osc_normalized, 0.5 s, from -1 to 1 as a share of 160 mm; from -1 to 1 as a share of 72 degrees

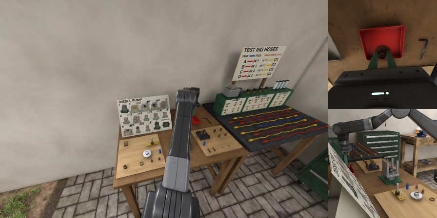R 785 -131 87, 0 0 -100, 37 -93 0, 24. Base. Camera -78 11 700, 83 11 -55, 13 -99 0

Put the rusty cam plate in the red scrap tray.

[0.055, 0.007, -0.166, 0.000, 0.000, 0.000, 1.00, 0.000, 0.000, 0.000]
